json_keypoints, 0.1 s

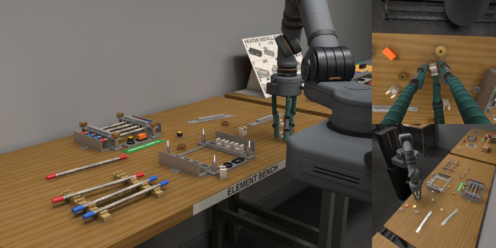R 438 -306 23, -1 0 -100, -69 72 1, 35. Base. Camera -299 936 487, 66 -69 -29, -72 -69 -1
{"arm": {"points": [438.6, -307.0, 143.1, 456.8, -326.3, 22.9, 418.5, -286.6, 23.4]}, "base": [0.0, 0.0, 0.000]}

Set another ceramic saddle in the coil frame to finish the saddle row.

{"arm": {"points": [438.3, -307.0, 142.6, 456.8, -326.5, 22.5, 418.4, -286.8, 22.8]}, "base": [0.0, 0.2, 0.000]}
